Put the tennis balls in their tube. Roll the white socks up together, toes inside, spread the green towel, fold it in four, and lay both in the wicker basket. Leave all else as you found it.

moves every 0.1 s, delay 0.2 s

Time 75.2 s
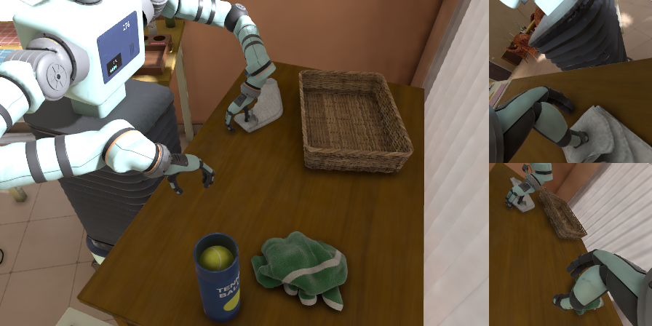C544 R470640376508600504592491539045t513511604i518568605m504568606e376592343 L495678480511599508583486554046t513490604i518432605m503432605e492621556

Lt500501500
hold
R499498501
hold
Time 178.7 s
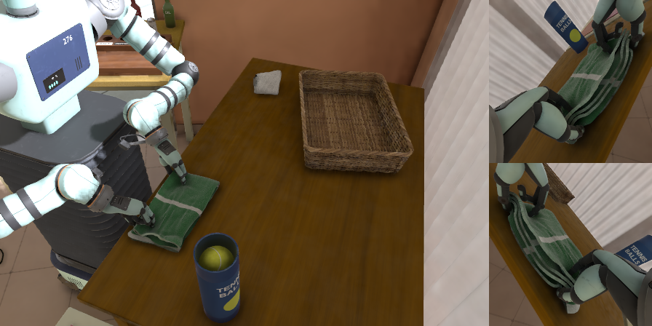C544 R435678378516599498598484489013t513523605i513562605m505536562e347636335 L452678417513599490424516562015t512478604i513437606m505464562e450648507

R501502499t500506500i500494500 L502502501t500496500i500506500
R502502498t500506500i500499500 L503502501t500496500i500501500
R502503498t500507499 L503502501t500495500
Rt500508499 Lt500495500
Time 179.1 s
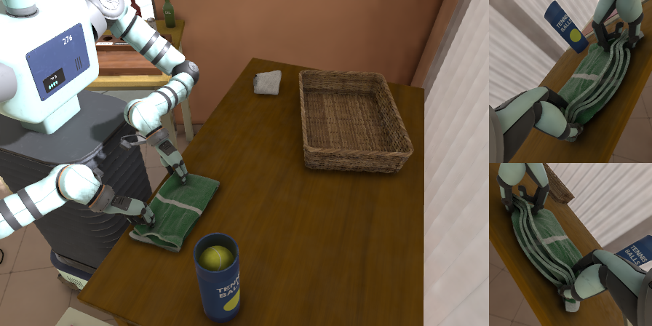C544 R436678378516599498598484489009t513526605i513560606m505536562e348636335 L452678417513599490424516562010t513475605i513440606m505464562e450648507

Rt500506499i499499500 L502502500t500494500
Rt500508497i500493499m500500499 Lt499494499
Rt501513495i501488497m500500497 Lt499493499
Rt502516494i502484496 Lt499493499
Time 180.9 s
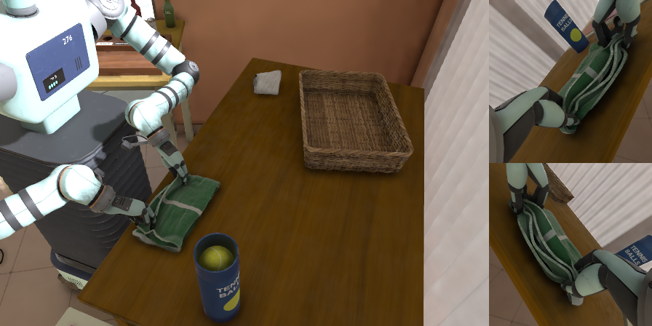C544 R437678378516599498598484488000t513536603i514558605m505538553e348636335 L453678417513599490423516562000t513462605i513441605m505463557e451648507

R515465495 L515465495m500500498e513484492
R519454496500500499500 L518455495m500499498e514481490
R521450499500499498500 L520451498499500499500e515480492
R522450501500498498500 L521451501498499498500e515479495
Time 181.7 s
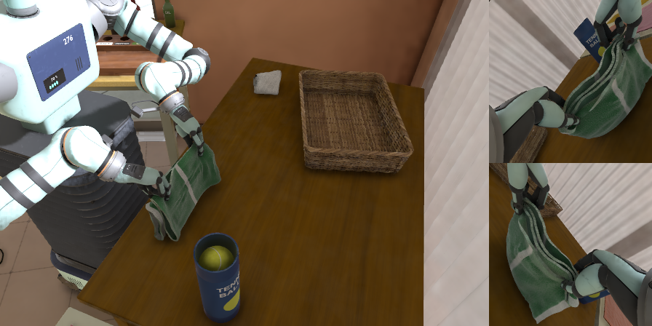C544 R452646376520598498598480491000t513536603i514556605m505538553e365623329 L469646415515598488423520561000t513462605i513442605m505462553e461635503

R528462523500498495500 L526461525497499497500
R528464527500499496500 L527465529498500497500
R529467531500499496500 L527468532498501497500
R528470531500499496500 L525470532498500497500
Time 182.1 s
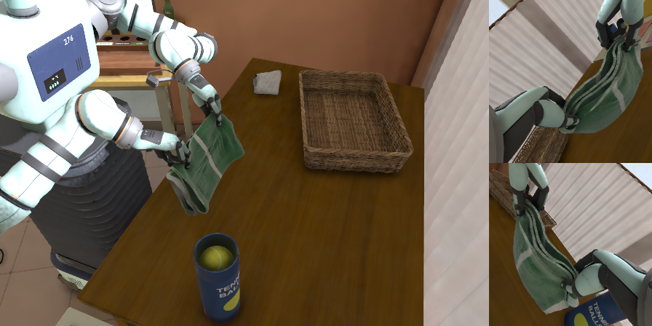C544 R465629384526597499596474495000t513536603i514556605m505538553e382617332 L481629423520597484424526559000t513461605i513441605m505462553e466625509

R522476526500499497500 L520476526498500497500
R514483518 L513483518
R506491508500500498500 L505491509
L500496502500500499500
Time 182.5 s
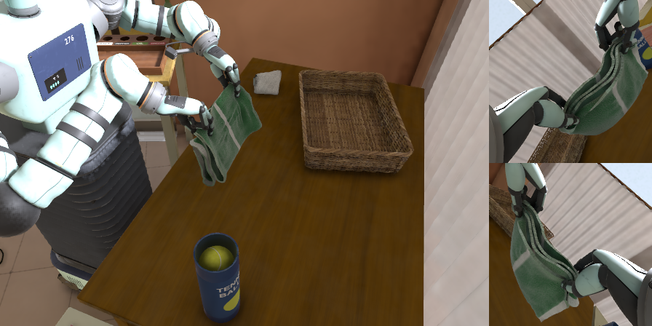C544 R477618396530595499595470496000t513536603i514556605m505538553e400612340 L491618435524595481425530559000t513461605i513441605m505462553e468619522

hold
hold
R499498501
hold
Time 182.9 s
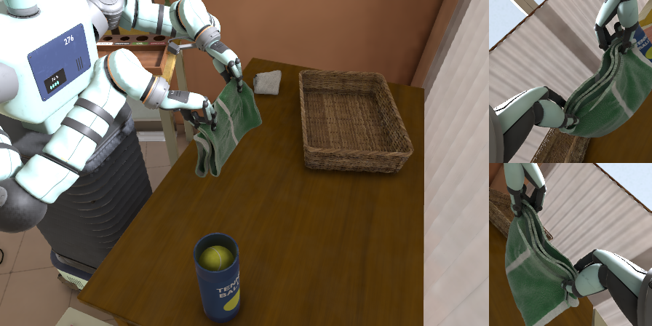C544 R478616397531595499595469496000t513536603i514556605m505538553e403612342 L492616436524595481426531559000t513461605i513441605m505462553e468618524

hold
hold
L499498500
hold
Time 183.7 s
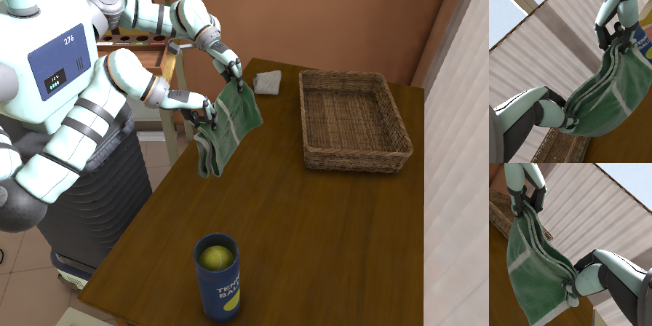C544 R478616397531595499595469496000t513536603i514556605m505538553e403612342 L492616437524595481426531559000t513461605i513441605m505462553e468618524

B529523521
B537530528
B543535532
B546538535
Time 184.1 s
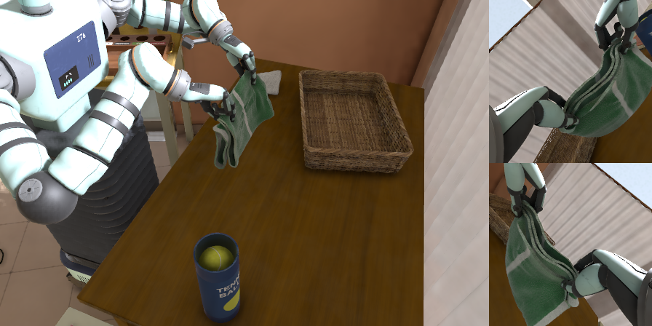C544 R491616406531595501595469500000t514536603i513556605m505538553e417612347 L504616446526595482423531555000t513461605i513441605m505462553e474618531

B546538535
B544536533
B539532530
B532526525
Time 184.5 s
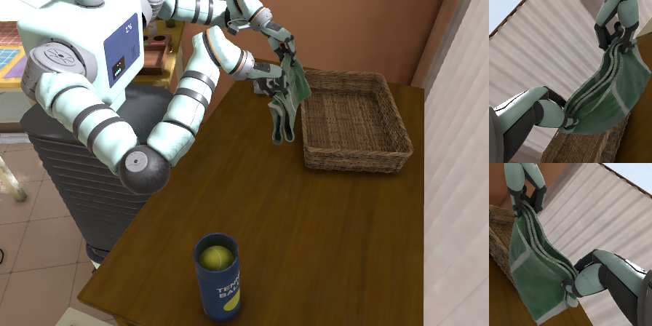C544 R522617430531595504595469511000t514537603i513556605m505538553e452612362 L530617471527595485417531547000t512461605i513441605m505462553e490618551

B523518517
B513510509
hold
hold
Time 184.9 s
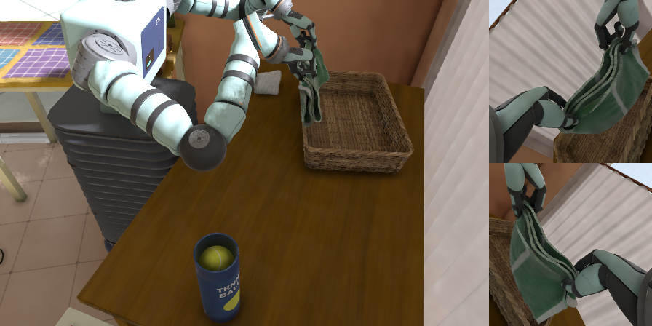C544 R539617447530595505594469517000t514536603i513556605m505538553e476611375 L545617489528595486414531541000t512461605i514441605m505462553e500617567

hold
hold
hold
hold
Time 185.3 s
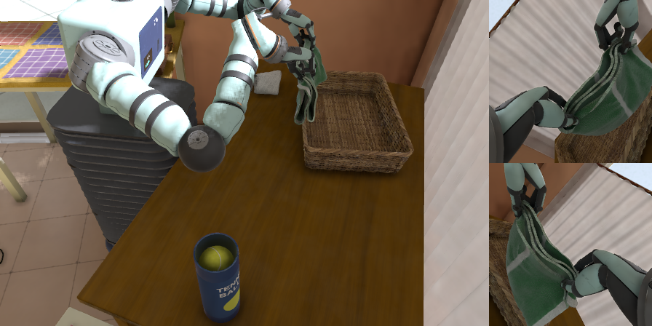C544 R538616446531595506593469517000t514537603i513556605m505538553e478611376 L543616488528595487414531541000t512461605i514441605m505462553e501617568

hold
hold
hold
hold
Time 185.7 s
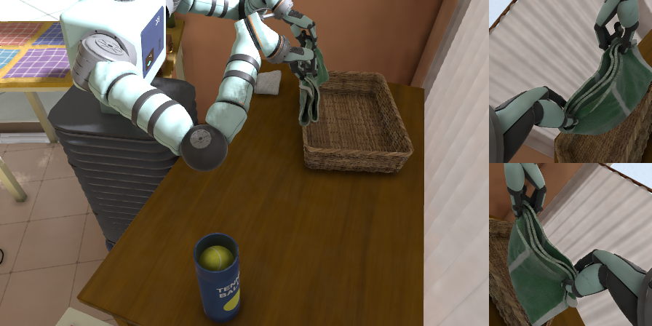C544 R539616447530595506594469517000t514537603i513556605m505538553e478612376 L545616488528595487414531541000t512461605i514441605m505462553e501618568

hold
hold
hold
R510499499500500499500 L509499499499499499500
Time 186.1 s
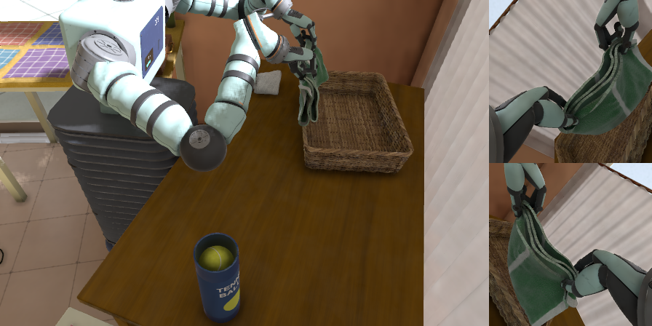C544 R539616447530595506594469517000t514537603i513556605m505538553e478612376 L544616488528595487414531541000t512461605i514441605m505462553e501618568

R523499497500500497500 L522499497499499497500
R536500495501500495500 L535500495499499496500
R545501494501499494500 L544501495498498495500
R550501493501499494500 L548501494497497494500
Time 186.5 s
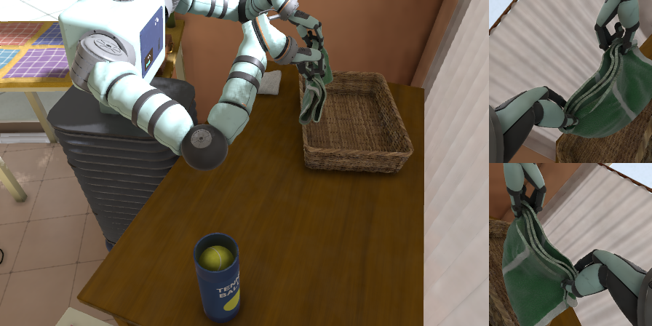C544 R546617446533594506593467517000t514537603i513556605m505538553e479612378 L551617487530594486415533540000t512461605i514441605m505462553e501618567

R551500493501500493500 L548500494497497494500
R550499493501500493500 L547500494498498493500
R549500493501500493500 L547500494498498493500
R548504493501500493500i501488496 L547504495497498494500
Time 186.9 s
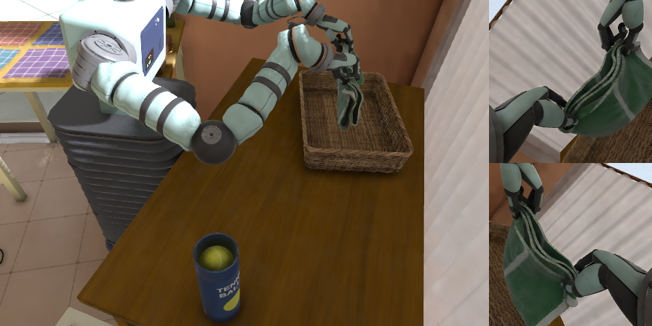C544 R569618443540591508590459517000t514537603i513556605m505538553e482614383 L573618484537591484416540536000t512461605i514441606m505462553e504619560

R546511494501500494500 L544510495497498494500
R538521495500500495500 L536520496498498495500
R528530496500500496500 L527530497499499496500
R518536498 L518536498
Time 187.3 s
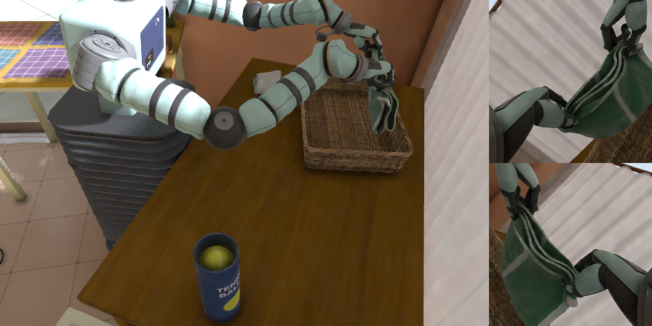C544 R590622440546588510586453517000t514537603i513556605m505538553e487612393 L593622482544588483418548532000t512461604i514441606m505462553e507617551

R510539499500500498500 L510539499
R504541499500500499500 L505541500500499500500
R499539500500500501500 L500540500500499501500
R488535501499500506500 L488534500502500505500e495511499
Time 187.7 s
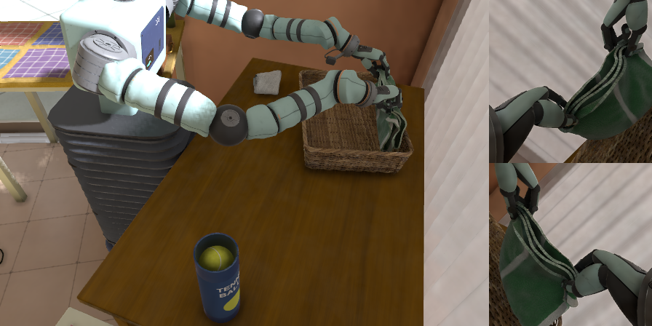C544 R598639439549587510585450517000t514537603i512556605m505538553e489616400 L601639481546587482419549532000t512461604i514441606m505462553e506621545

R476529503498500510500e494511494 L476529502503500509500e495511507
R469525503497500511500e492510489 L469524503504500511500
R467521503497500512500 L468521503505500511500
R469519503498500512500 L469520502504500511500
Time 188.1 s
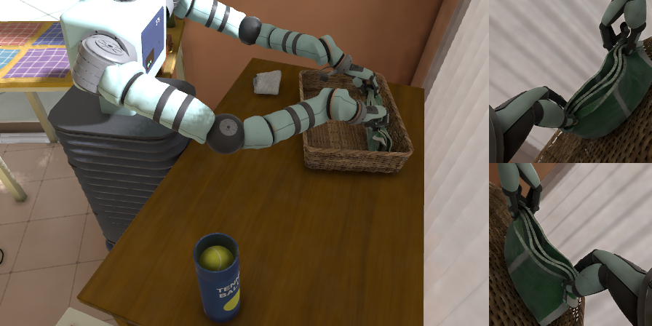C544 R591654440539592508590460518000t514537603i512556605m505538553e487622400 L595654482538592486414540532000t512461604i514441606m505462553e503627545

R471519503498500512500t500510496 L471519501504500511500
R474519502498500511500 L474518502504500511500i501516496
R477517502498500510500i502489497 L477518502504500510500
R483517502499500507500 L483517501503500507500
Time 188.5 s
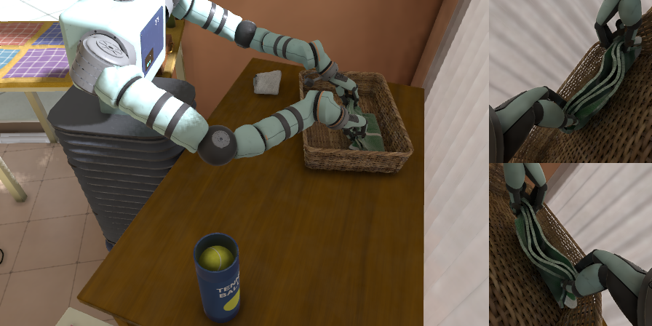C544 R578664441523597504595477519000t514536603i513555605m505538553e483627396 L582664483522597492409524535000t512462605i514442605m505462553e500632549

R491516501499500504500 L491516500501500504500
R496510500 L496509500
R498502501500500501500
hold
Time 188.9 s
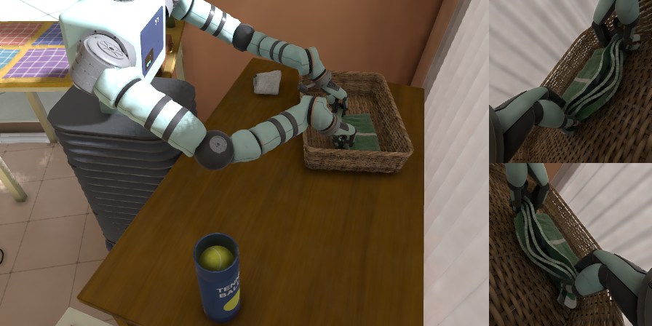C544 R572672441514599503597485519000t514536603i513555605m505538553e481630395 L576672483514599495407514535000t511463605i513443605m505462553e498635549

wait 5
L499498500
hold
hold
Rt500507497i502491498m500500501 Lt503487496i502512497m500500501
Rt499495500i501500500m500499504 Lt502503500i501503499m500501504
Rt499480501i500509501m500498507 Lt501520500i500493500m500500505
Rt498477501i499513501m500500505 Lt501524499i499489500m500500506
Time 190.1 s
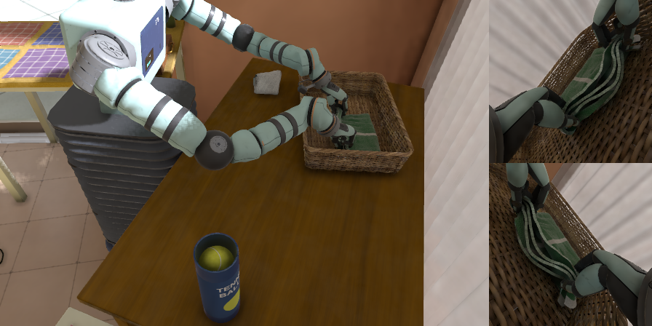C544 R572672442514599503597486519000t514536604i513555605m505538553e481630395 L576672483513599495407514535000t511463605i513443605m505462553e498635549

Rt499479500i499512500m500500505 Lt501524497i500489500m500500505
Rt500490500i500506500m500501504 Lt500513498i500494500m500501504
Rm500500503 Lt500505499i500499500m500501503
hold
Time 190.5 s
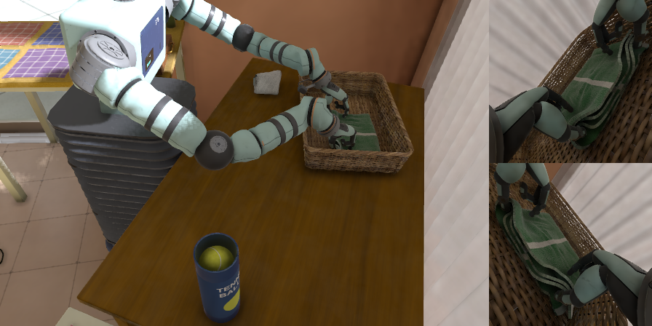C544 R572672442514599503597486519025t513514605i513566606m505536559e481630395 L576672483513599495407514535024t513485605i513434605m505463559e498635549

Ri500499500 Lt500499501
hold
R497493500 L497492501
R493485500 L493482501
R492473501 L492469501
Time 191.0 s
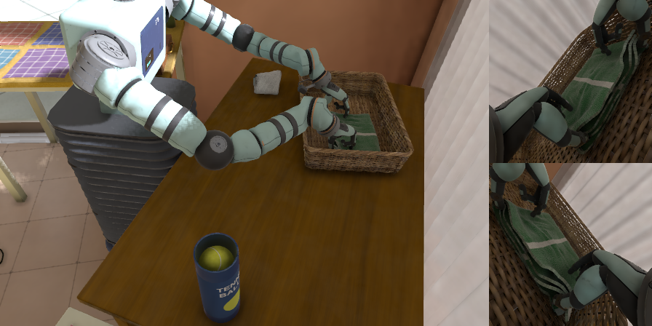C544 R572672442514599503597486519029t513510605i513568606m505536562e481630395 L576672483513599495407514535029t513489605i513433605m505464562e498635549

R494460501 L495455501
R495453499 L494448504501503501500e511478508
R493451498500499500500 L488450511501507501500
R485454494500498501500e502479484 L481461521501511501500
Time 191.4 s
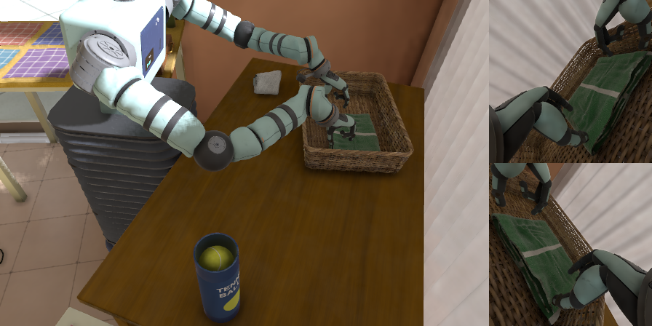C544 R570661442514599503597486519029t513510605i513567605m505536562e481627392 L573659484514599495407515535029t513489605i513433605m505464562e499632551

R475459489500496501500 L474478528502516501500
R466467485499494501500 L471491532502518502500
R460475482499494501500 L471498533502519502500
R457481480500493502500 L471501533502520502500
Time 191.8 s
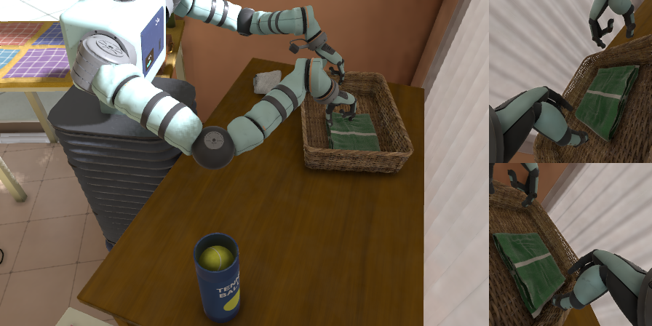C544 R564642439514599503596486522029t513510605i513567605m505536562e481619384 L566643492512599495414513550029t513489605i513433605m505464562e500626563

R457483479500493503500 L471502532502519502500
R456484479500493502500 L472503532502519503500
R456484479500493502500 L472503532502519503500
R457484479500493503500 L472503532502519502500
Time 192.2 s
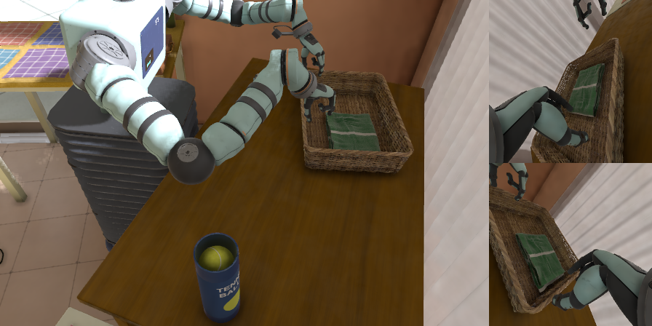C544 R546633431512599503594488532029t513510605i513567605m505536562e471615369 L554644506509600495432509572029t513489605i513433605m505464562e491625580

R457484480499493503500 L472503532502519502500e478496523
R462485482499493502500 L472503533502519503500e479496520
R471488486500495502500 L471503533503519503500
R482493491500497501500 L471503533503519502500
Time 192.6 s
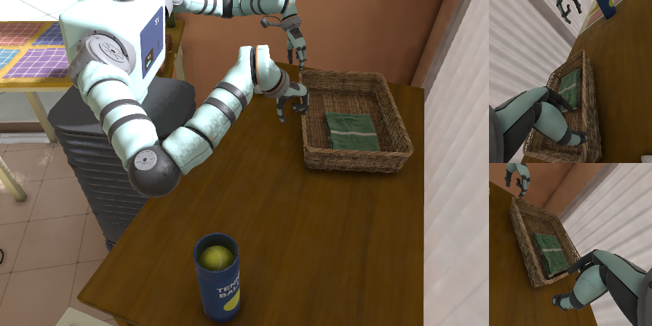C544 R527626422510599504590490542029t513510605i513567605m505536562e456608357 L542645520505600496455506589029t513489605i513433605m505464562e481623592

R492497496 L472503533502519502500
L475503530502517502500
R500499500500500501500 L479502524502514502500
L486501516501509502500
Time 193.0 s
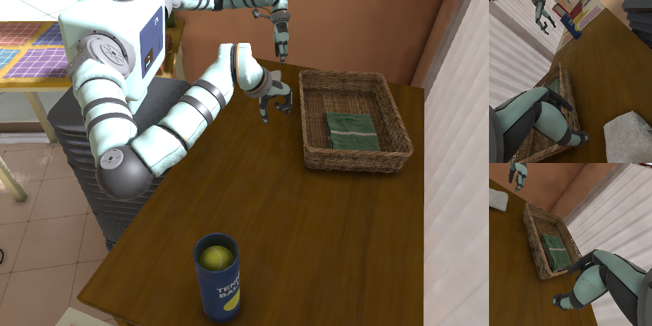C544 R518623418509600504588491546029t513510605i513567605m505536562e448603352 L529647534502600499482501598029t513489605i513433605m505464562e471619601

L493500507
hold
hold
hold
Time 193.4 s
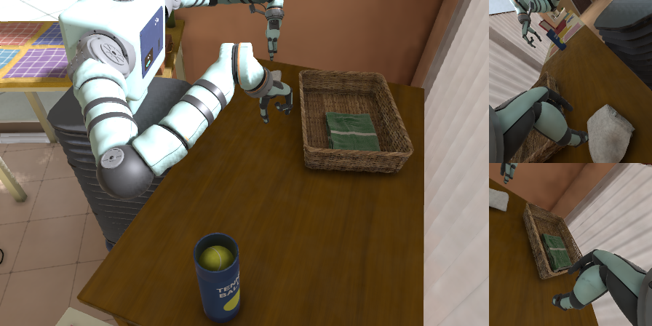C544 R519623418508600504588492546029t513510605i513567605m505536562e448603352 L523647541500600500496500600029t513489605i513433605m505464562e466617605

hold
Li500499500
R498498500 Lt500505500i500493499m500499504
Lt500519499i501478496m499490520
Lt499532493i504467491m498461534
Lt499534487i505469488m498434525
Lt500525485i503479488m499436507
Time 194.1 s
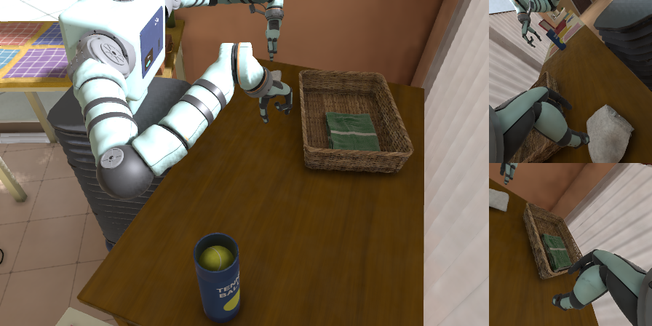C544 R518623418508600504588492546029t513510605i513567605m505536562e448603352 L523648541499600500495500600040t513495605i513424604m505462569e466616605

Lt499513489i502489492
Lt501505494
Lt501502497
L499500500t501498502i500502502m500502502
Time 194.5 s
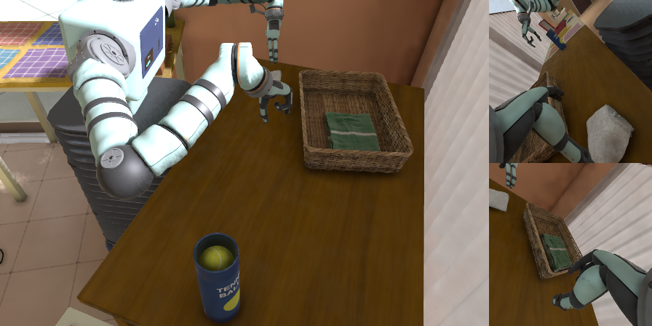C544 R518623418508600504588492546029t513510605i513567605m505536562e448603352 L523648541499600500495500600081t512529591i517392591m503394594e466616605

L498508500500501500500t500498502i500501501m500501501
L496518500500503499500t500495504i500503502m500503501
L494528499500504499500t500499501i501500500m500501500
L494535499500504500500t500497502i500503502m500502501e494526492
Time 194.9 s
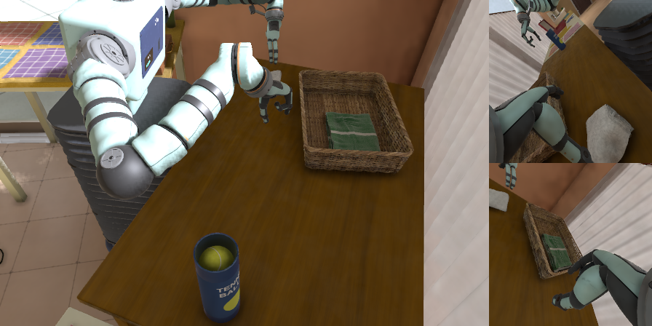C544 R518623418508600504588491546029t513510605i513567605m505536562e448603352 L523649541499600500496500600081t513530591i518392591m503391593e466617604

L495535500500503500500t500501500i500501501m500500501
L496532499t500499501
L498528499t500501499
L499525500
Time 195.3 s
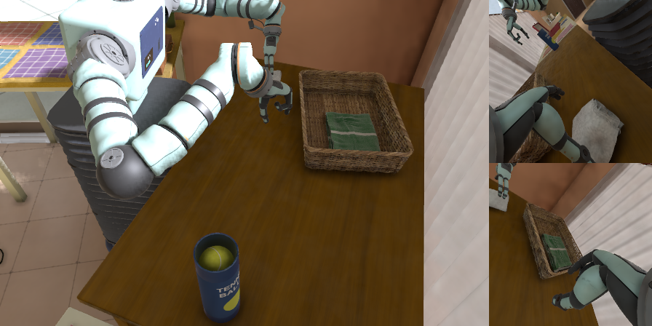C544 R518623418508600504588492546029t513510605i513567605m505536562e448603352 L521664541500600500502500600081t513527593i518394593m503393593e463627602

L499522500
L499519500
L499510500
hold
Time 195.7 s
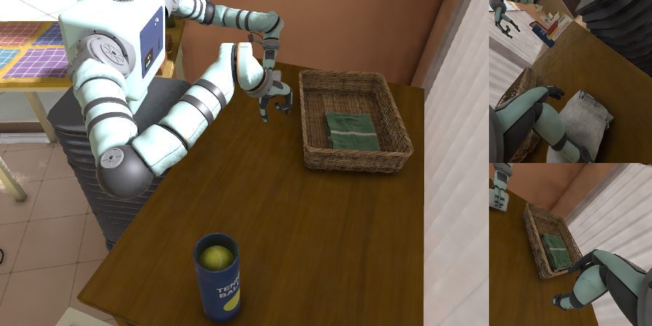C544 R518623418508600504588492546029t513510605i513567605m505536562e448603352 L521676541500600500502500600081t513528592i518394593m503393594e461634599

hold
R499499500 Lt500499502i500502502m500503503
Lt500494506i500507506m500509507
Lt500489507i500511508m500513508
Lt500490506i500513508m500513508
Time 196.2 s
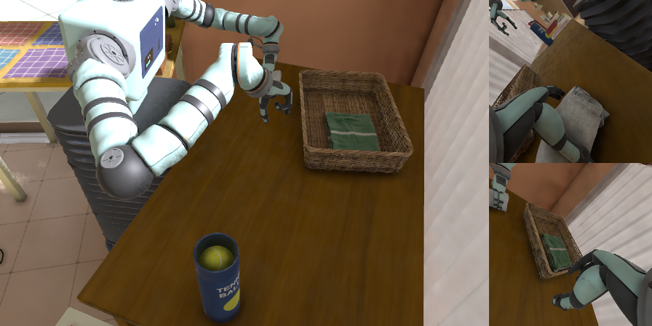C544 R518623418508600504588491546029t513510605i513567605m505536562e448603352 L521679541500600500502500600081t513528592i518394593m503393594e460635598

Lt500493504i500514507m500513505
Lt500496502i500513505m500512503
Lt500496502i500511503m500511501
Lt500494503i500508501m500511501
